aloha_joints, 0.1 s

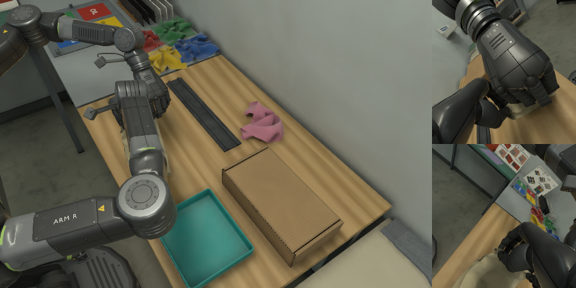R joints 99 22 -89 97 106 -54 -18, 424 72 133, 0 3 -100, 1 100 3, 0, tips 16 43 122, 20 58 125, 4 56 125, -13 51 122, -28 53 109. L joints 105 34 -99 82 128 -61 -51, 516 73 133, 0 -3 -100, 0 100 -3, 0, tips 15 -44 122, 19 -58 126, 4 -57 125, -13 -52 122, -28 -53 109. Torso joints 258. Base. Camera 278 -651 841, 36 55 -76, 84 -55 0
[1.826, 0.599, -1.733, 1.438, 2.236, -1.058, -0.890, 0.00, 0.015, -0.044, 0.122, 0.019, -0.058, 0.126, 0.004, -0.057, 0.125, -0.013, -0.052, 0.122, -0.028, -0.053, 0.109, 1.730, 0.383, -1.559, 1.696, 1.848, -0.950, -0.309, 0.00, 0.016, 0.043, 0.122, 0.020, 0.058, 0.125, 0.004, 0.056, 0.125, -0.013, 0.051, 0.122, -0.028, 0.053, 0.109, 0.258, 0.000, 0.000, 0.000]

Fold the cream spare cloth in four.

[1.864, 0.570, -1.706, 1.423, 2.244, -1.094, -0.845, 0.00, 0.019, -0.068, 0.109, 0.019, -0.040, 0.118, 0.005, -0.049, 0.121, -0.013, -0.052, 0.122, -0.028, -0.054, 0.109, 1.766, 0.413, -1.517, 1.709, 1.891, -1.005, -0.310, 0.00, 0.019, 0.067, 0.110, 0.020, 0.040, 0.118, 0.005, 0.048, 0.121, -0.013, 0.052, 0.122, -0.028, 0.054, 0.109, 0.258, 0.000, 0.000, 0.000]
